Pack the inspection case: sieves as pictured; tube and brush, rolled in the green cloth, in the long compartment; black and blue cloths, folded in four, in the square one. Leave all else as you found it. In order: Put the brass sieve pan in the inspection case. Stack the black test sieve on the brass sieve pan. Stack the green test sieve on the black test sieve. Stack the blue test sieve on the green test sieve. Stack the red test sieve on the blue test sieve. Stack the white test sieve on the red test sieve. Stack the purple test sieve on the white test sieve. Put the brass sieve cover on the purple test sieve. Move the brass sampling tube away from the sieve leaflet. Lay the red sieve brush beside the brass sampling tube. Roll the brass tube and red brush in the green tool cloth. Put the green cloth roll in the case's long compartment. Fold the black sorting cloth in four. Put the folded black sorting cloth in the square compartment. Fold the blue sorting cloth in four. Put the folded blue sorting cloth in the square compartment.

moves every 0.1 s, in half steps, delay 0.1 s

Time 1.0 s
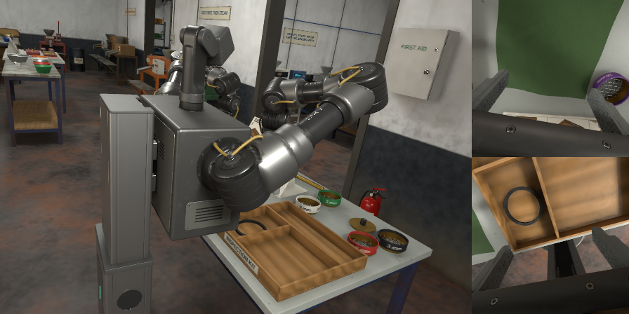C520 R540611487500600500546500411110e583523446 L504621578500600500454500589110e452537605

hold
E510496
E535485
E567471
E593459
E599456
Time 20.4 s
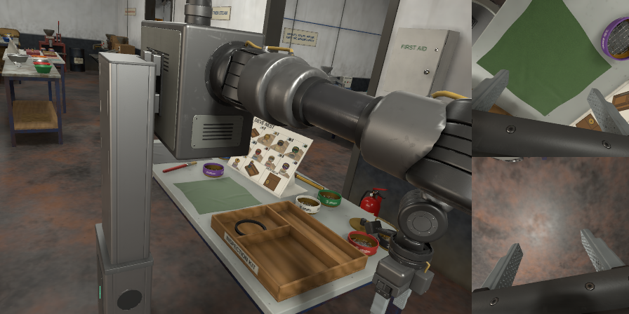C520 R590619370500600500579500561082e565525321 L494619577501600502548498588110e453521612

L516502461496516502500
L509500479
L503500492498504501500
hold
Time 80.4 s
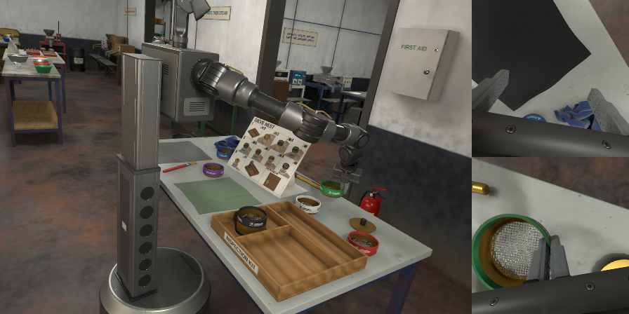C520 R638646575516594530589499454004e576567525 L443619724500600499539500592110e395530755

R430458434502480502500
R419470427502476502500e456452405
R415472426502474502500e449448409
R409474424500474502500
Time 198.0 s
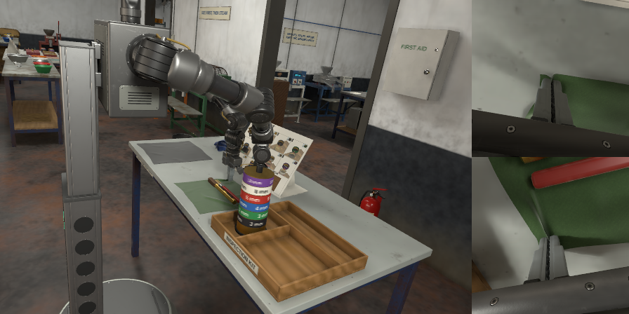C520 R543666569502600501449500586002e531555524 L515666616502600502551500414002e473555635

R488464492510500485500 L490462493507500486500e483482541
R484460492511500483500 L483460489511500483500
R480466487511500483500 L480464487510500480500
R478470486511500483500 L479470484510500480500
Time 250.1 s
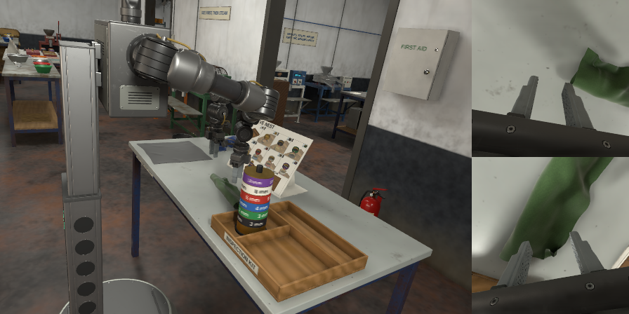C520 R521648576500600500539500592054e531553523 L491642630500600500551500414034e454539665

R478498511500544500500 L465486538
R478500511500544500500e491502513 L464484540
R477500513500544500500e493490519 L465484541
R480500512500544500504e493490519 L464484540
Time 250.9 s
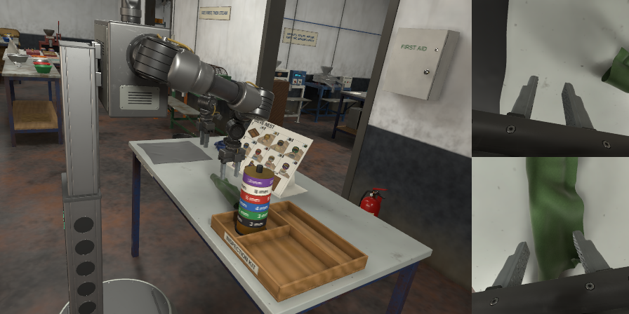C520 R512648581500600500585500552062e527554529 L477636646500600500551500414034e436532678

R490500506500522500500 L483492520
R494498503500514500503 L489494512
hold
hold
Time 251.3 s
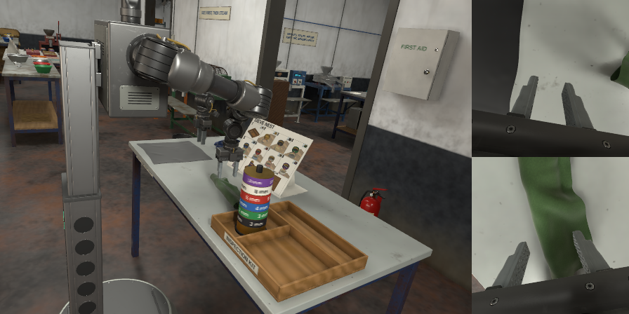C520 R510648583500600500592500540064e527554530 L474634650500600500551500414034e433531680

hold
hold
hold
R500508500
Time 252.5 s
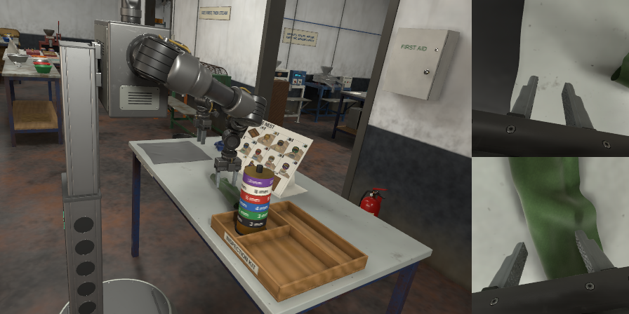C520 R510661582500600500592500540068e523561531 L474634650500600500551500414034e433531680

R500524500
R500518500
R500514500
hold
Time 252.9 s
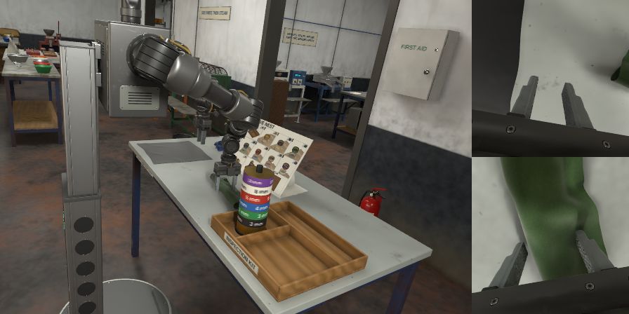C520 R510665582500600500592500540068e520565531 L474634650500600500551500414034e433531680

hold
R500500500
hold
hold
R501500498500500500494
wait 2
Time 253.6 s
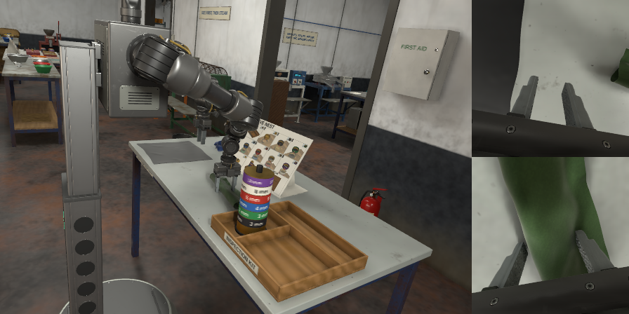C520 R510666582500600500592500540068e520565531 L474634650500600500551500414034e433531680

hold
hold
hold
R500500500500500500494
hold
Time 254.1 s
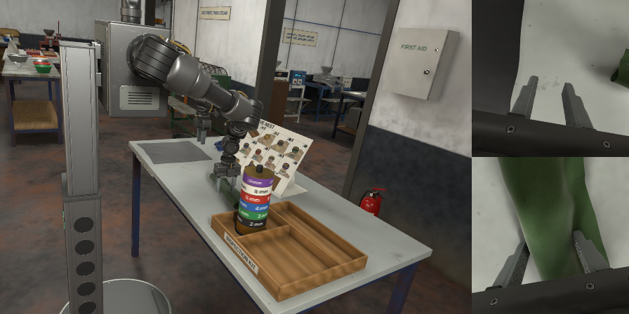C520 R510666582500600500592500540056e520565531 L474634650500600500551500414034e433531680

R500500500500500500497
hold
hold
hold
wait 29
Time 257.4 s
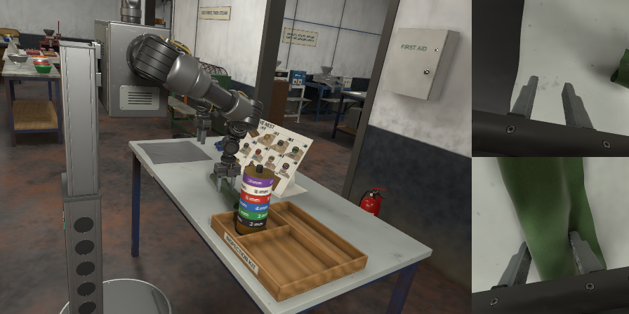C520 R510666582500600500592500540053e520565531 L474634650500600500551500414034e433531680

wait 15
R500498500500500500494
hold
hold
hold
R498500499500500500497
hold
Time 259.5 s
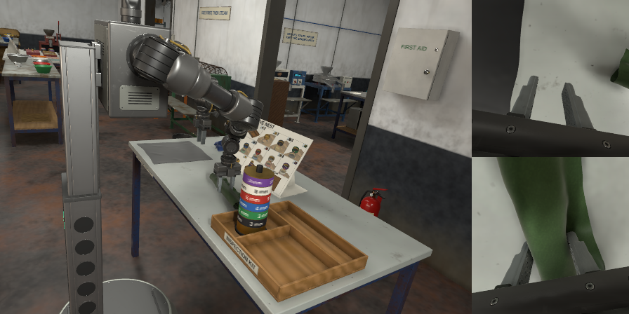C520 R510666582500600500592500540047e520565531 L474634650500600500551500414034e433531680

hold
R500500500
R500500500500500500494
hold
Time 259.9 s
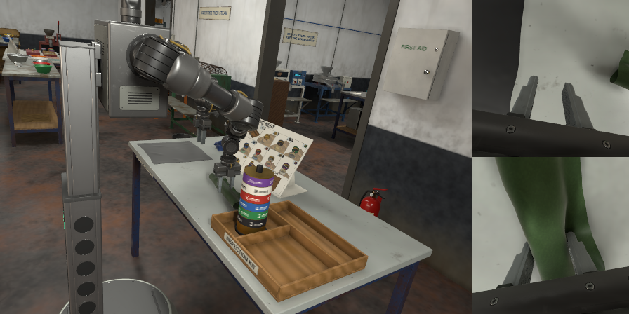C520 R510666582500600500592500540040e520565531 L474634650500600500551500414034e433531680

hold
hold
R500500500500500500494
hold
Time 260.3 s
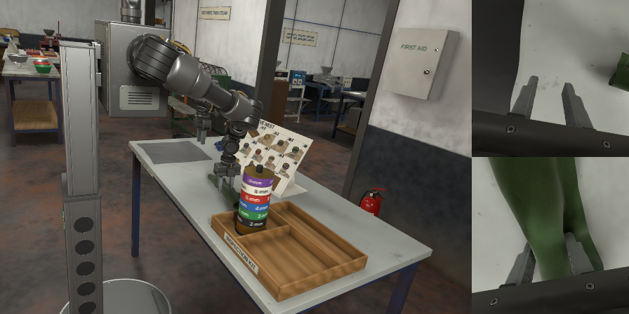C520 R510666582500600500592500540040e520565531 L474634650500600500551500414034e433531680

hold
L498500499
hold
hold
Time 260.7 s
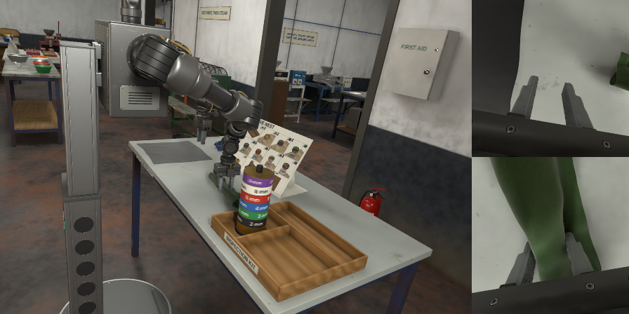C520 R510666582500600500592500540039e520565531 L474634650500600500551500414034e433532680

hold
hold
hold
hold
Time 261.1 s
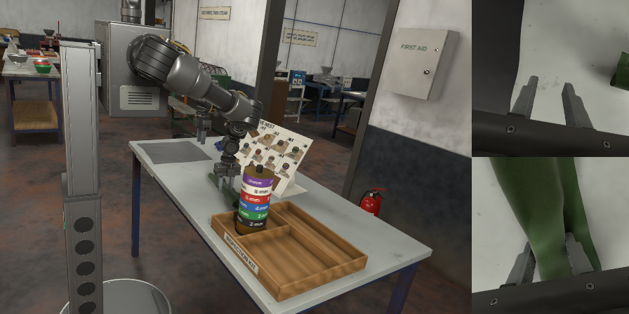C520 R510666582500600500592500540039e520565531 L474634650500600500551500414034e433532680

R500490500
R503482499
R506472501
R510468503
R521468507
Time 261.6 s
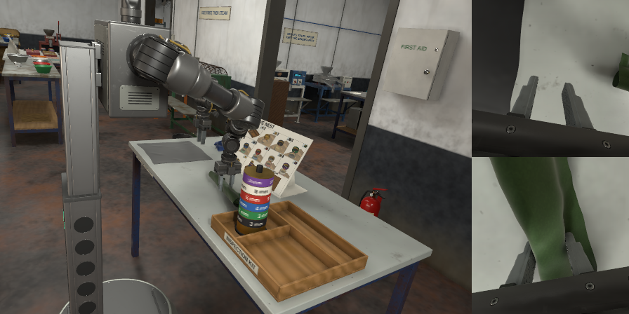C520 R511663582500600500592500540039e521563531 L474634650500600500551500414034e433532680

R532476508500498500500
R540484510500496500500
R545490510500494500500
R547492509500494500500
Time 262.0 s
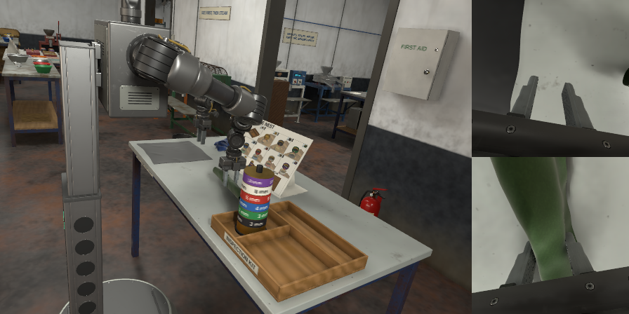C520 R517658584500600500591500542039e523559532 L474634650500600500551500414034e433532680

R547496504
R546498502501496498500
R546500499
R546500499501496498500
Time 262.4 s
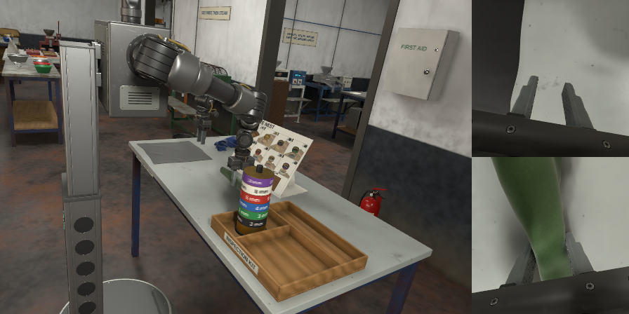C520 R526658585500600500589500545039e523558533 L474634650500600500551500414034e433532680

R546500499500496500500
R544500498500496500500
R537498499
R528498499501498498500
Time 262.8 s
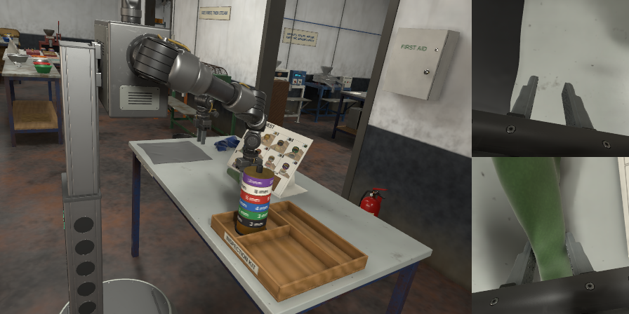C520 R535658585500600500588500547039e522557534 L474634650500600500551500414034e433532680

R521498499
R513500500500498500500
hold
hold
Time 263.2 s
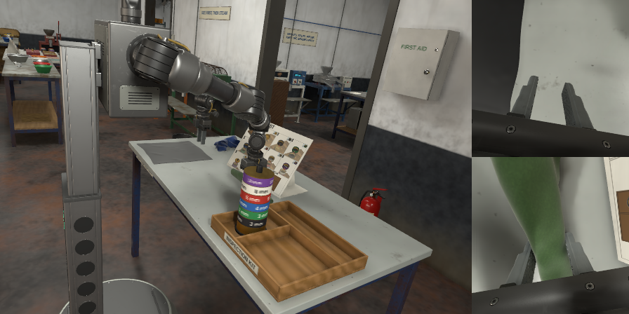C520 R539658585500600500588500548039e521557536 L474634649500600500551500414034e433532680

hold
hold
R501496498
R504484497
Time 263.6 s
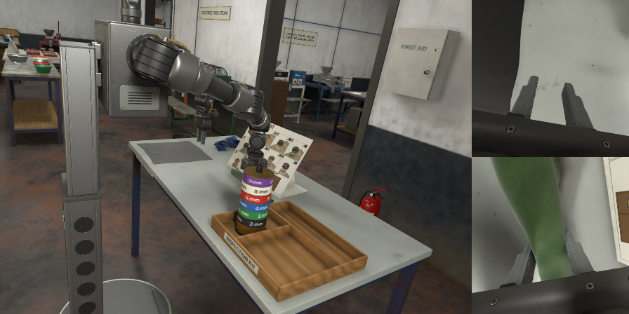C520 R539658585500600500588500548039e521557535 L474634650500600500551500414034e433532680

R508470497
R513450496500498500500e528458485
R516438490
R523432482500498500500
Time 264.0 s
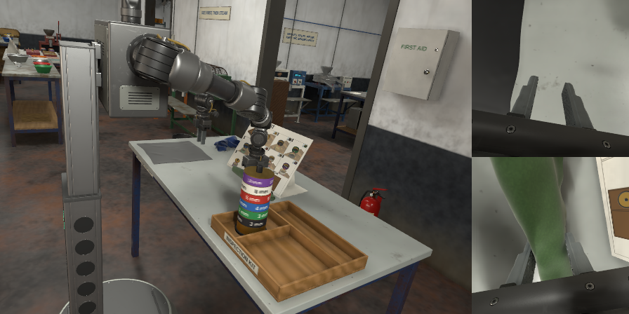C520 R540653584500600500588500548039e524554534 L474634650500600500551500414034e433532680

R525440473500498500504
R533456458
R537472447
R540486435499498502500
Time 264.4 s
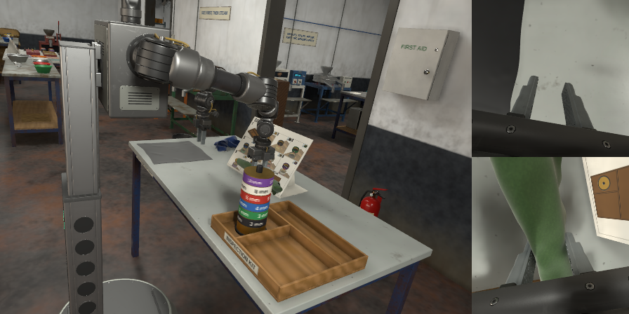C520 R545642580500600500587500550039e532545527 L474634650500600500551500414034e433532680

R543492430
R542494427500498500500
R542494427
R542494427500498500500
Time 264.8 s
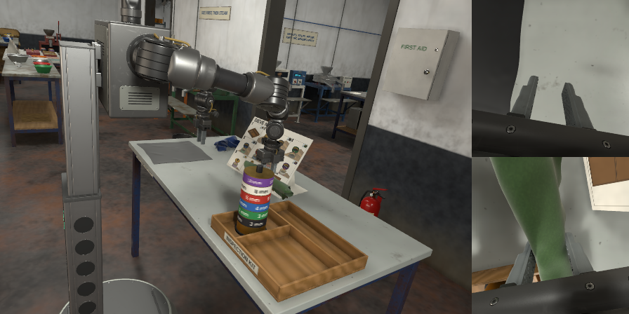C520 R553640567500600500586501550039e538543515 L474634650500600500551500414034e433532680

R544496428e521484441
R543496430500498500500
R544494428
R542494427500498500500
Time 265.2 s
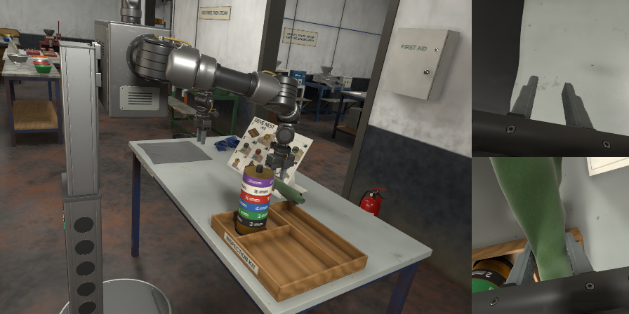C520 R562639553499600500586501551039e543540503 L474634650500600500551500414034e433532680

R540496426
R541500426
R540500428
R539500425501500498500
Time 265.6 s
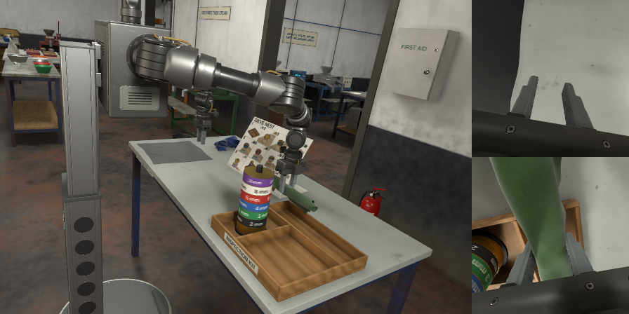C520 R571639537499600500585501552039e546539489 L474634649500600500551500414034e433532680

R539500425
R539500425
R538500427
R536504426e503494463
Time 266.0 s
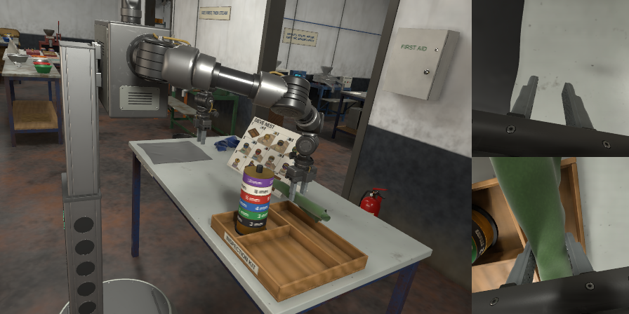C520 R577639524500600500585500552039e546538481 L474634649500600500551500414034e433532680

R536508426
R531514435
R524518445
R515518458
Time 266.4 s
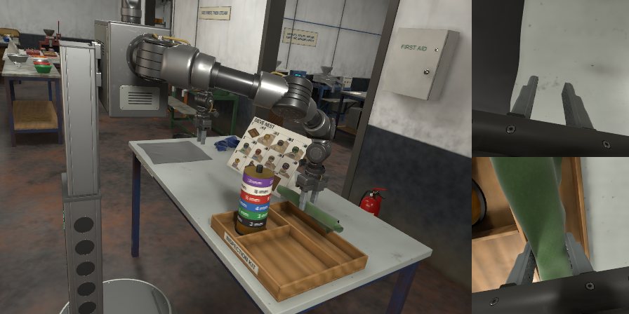C520 R585641509500600500585500552039e546539473 L474634650500600500551500414034e433532680

R510512472
R506504485
hold
R500498500
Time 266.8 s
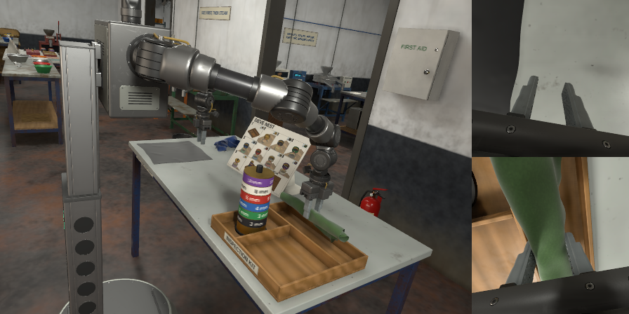C520 R587643504500600500585500552039e546540472 L474634649500600500551500414034e433532680

hold
hold
hold
hold
hold
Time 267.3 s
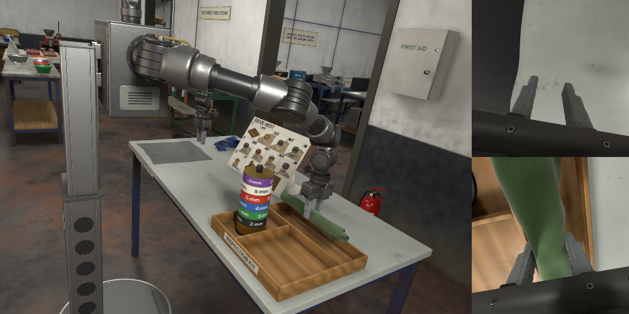C520 R587643504500600500585500552039e546540472 L474634649500600500551500414034e433532680

hold
R498504499
R496508498
R493516496
R491522495
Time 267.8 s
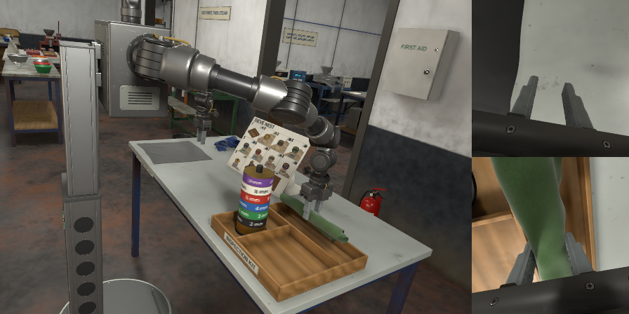C520 R586645503500600500585500552039e546541472 L474634649500600500551500414034e433532680

R490528493
R492528494
R493528496
R496528498
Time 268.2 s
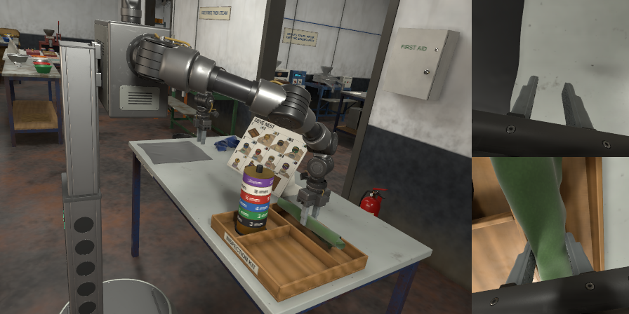C520 R584651502500600500585500552039e545545472 L474634649500600500551500414034e433532680

R498528499
R502528501
R508524506
R515522510
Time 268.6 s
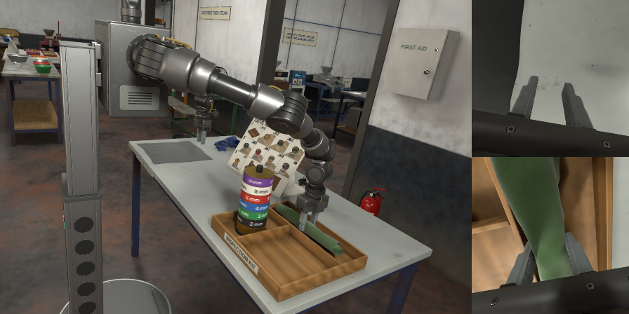C520 R585656502500600500585500552039e544548474 L474634649500600500551500414034e433532680

R519520512
R520518513
R519518512
R517516511
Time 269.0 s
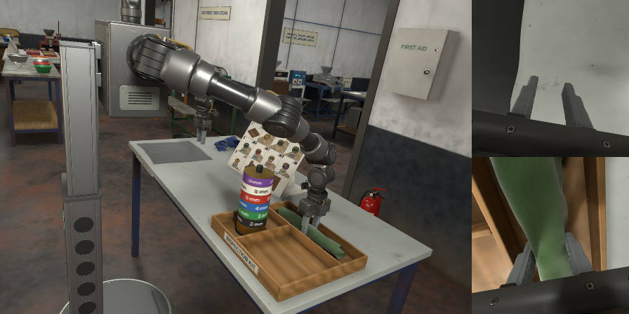C520 R589660505500600500585500552039e542554484 L474634650500600500551500414034e433532680

R513514509
R511514506
R507510504
R504510502
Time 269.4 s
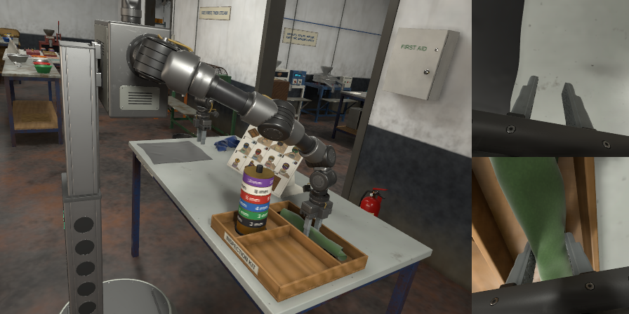C520 R591663506500600500585500552039e541558489 L474634649500600500551500414034e433532680

hold
hold
hold
R498502499500500500510
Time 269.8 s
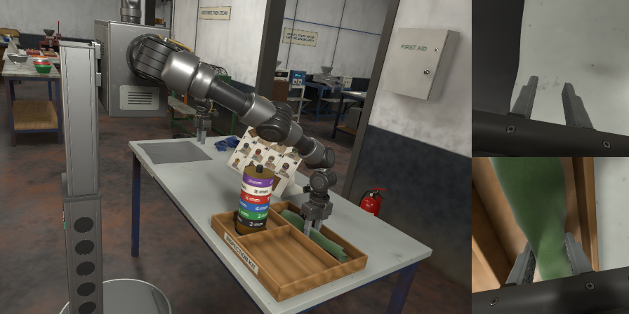C520 R591664506500600500585500552039e539560492 L474634650500600500551500414034e433532680

R496502498500500500509
R495502497
R495498497500500500505
R495498497
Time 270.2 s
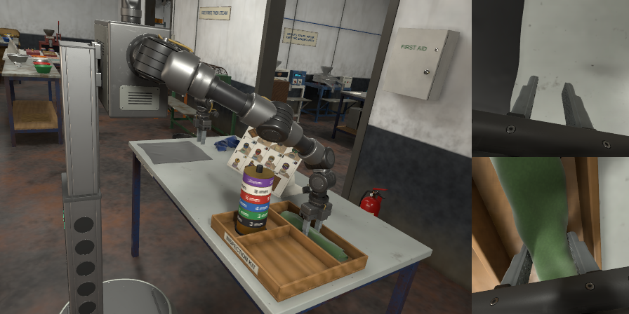C520 R590664506500600500585500552048e540560491 L474634650500600500551500414034e433532680

R495496497
R496488498
R500472500
R500454500
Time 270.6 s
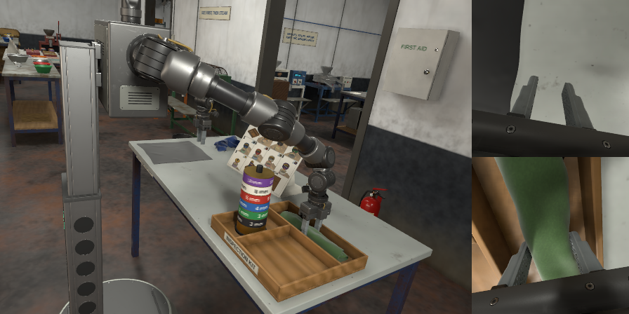C520 R590662506500600500585500552052e541556486 L474634650500600500551500414034e433532680

R498438499499500502497
R497430501
R494426503500500500494
R493426505e515440463
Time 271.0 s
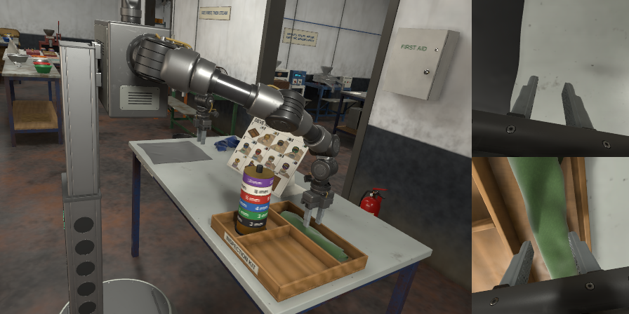C520 R590651506500600500585500552046e544549481 L474634649500600500551500414034e433532680

R493426505500502500497e511440470
R492426507
R490428506
R492434507
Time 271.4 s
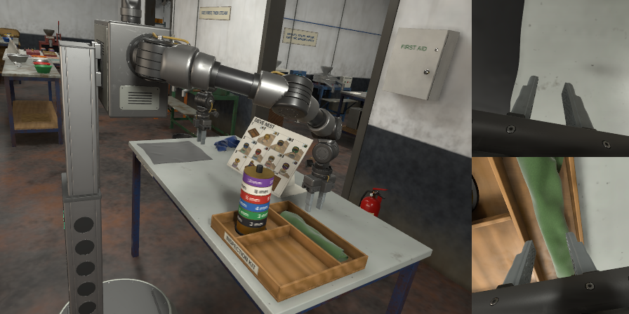C520 R588635507500600500586500552043e547535473 L474634650500600500551500414034e433531680

R495442506501502503497
R495458504
R496470503
R497484501500500500500
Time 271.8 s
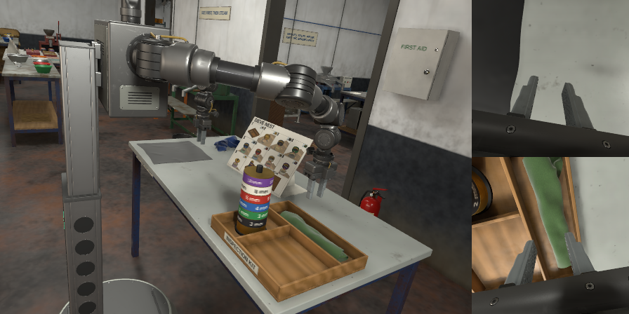C520 R587626508500600500586500551040e547530471 L474634649500600500551500414034e433531680

hold
hold
hold
R492498516 L497498501500506500500
R483498532500500500496 L494494503500516500500
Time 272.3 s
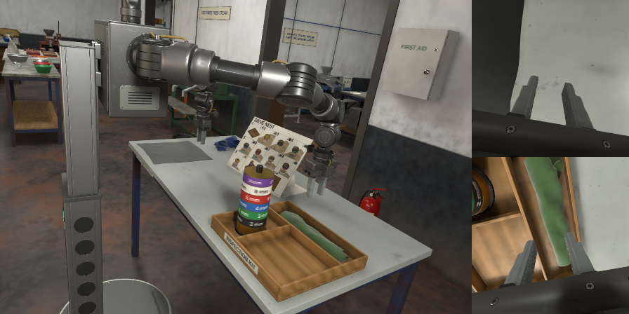C520 R586625509500600500586500551040e547529470 L474634649500600500550500413034e433531680

R471496557 L488490505500526500500
R461494570500500500494 L485488508500532500500e490480506
R455494583500502500500e503498547 L482488509500538500500
R454494584e502496553 L482488509500540500497
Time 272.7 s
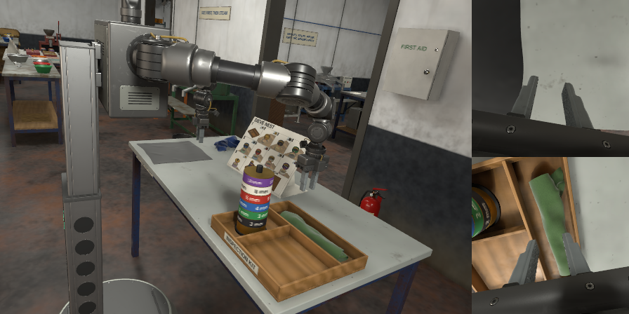C520 R580624521500600500586500550034e547529476 L471632651500600500531500405034e431528681

R456494585 L484486510500540500500
R454494584500500500496 L482488509500540500500
R451494585 L481486510500542500500
R447494585500502500500 L481486510502542501500
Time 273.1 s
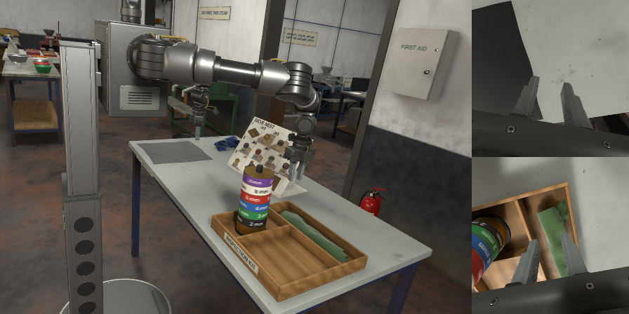C520 R572623536500600500587500550030e547529485 L468630652500600500508500400031e428526682

R441494580 L482486509500542500500
R436494575e491496556 L485486508500540500500
R435496570e488484557 L485486508500540500500
R433496569500498500497e487484561 L482486509500540500500
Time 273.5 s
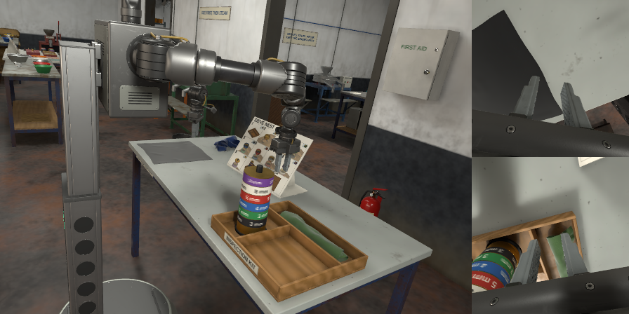C520 R559622553500600500587500549030e545528499 L465627654500600500476500403031e424523684

R431496568e485492560 L482486509500542500500
R429496562 L482486509500542500497
R426496547 L482488509500542500500e479498505
R424496526e492494525 L482486509500540500500e474498507
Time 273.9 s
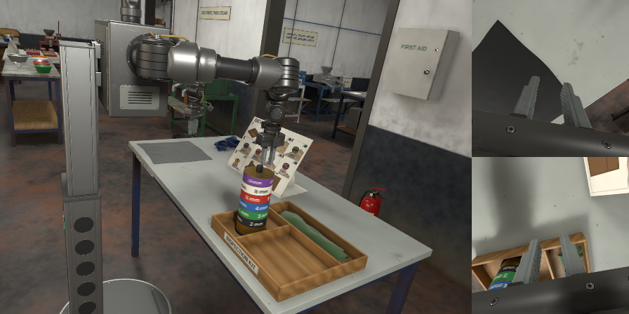C520 R547621564500600500587500550027e543527508 L462625656500600500453500412031e421521685

R416496501e497484510 L483486507500540500500
R413494482e503484499 L483486507502540501500
R408496468e505496491 L482486509502540501500
R410494465e504504488 L483486507500540500500
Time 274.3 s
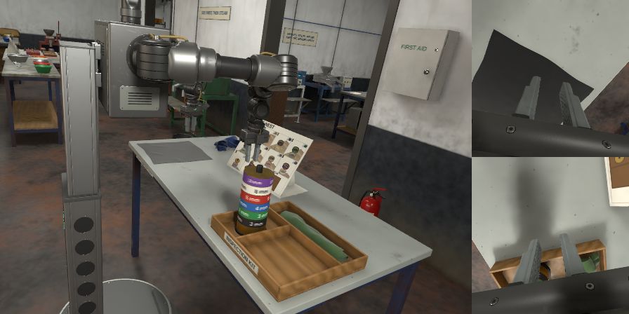C520 R531620564501600500587500550027e542525511 L458622658500600501431501428028e416521686

R418498467e503506495 L486488506500536500500e474502507
R431496473e499500502 L487490507500532500500e478510504
R448498480499500502500e496490507 L490492506500524500500e483512502
R463498485e496478512 L493494505500516500500
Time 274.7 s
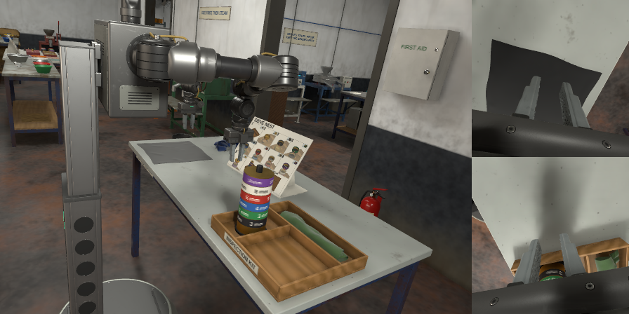C520 R515619558500600500587500550027e542525510 L455620659501600501415501448028e410521688

R480500492e497480510 L496496500500510500500
hold
hold
hold
